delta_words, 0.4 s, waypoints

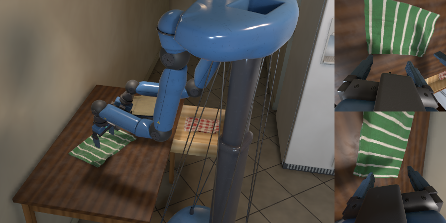R -250 1108 1647, -43 90 1, -90 -43 10, 94. L -284 1106 1464, 1 97 25, 57 -21 79, 94. Base. Camera 2041, 1 54 84, 100 -3 0

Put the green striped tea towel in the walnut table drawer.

R left 97 up 18 away 10 tipaway 2 ccw 20 tipright 9 L right 48 up 17 away 63 tipnear 10 ccw 3 tipleft 7 B500500500
